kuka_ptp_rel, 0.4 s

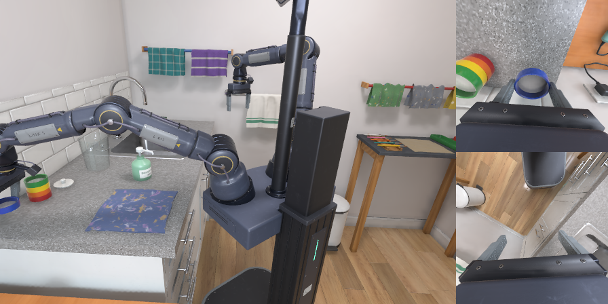R joints -28 15 -12 92 -16 80 20, 428 -169 1155, 0 0 -100, 0 100 0, 110. L joints 59 47 -6 37 -2 64 -12, 371 794 977, 16 19 -97, -78 63 -1, 70. Torso joints 563. Base. Camera -564 657 1451, 73 -56 -39, -60 -80 3

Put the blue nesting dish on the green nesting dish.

L: PTP_REL {A1 -2.59, A2 -2.52, A3 -0.67, A4 -4.56, A5 -0.73, A6 7.34, A7 1.79}
L: GRIP(66.2)
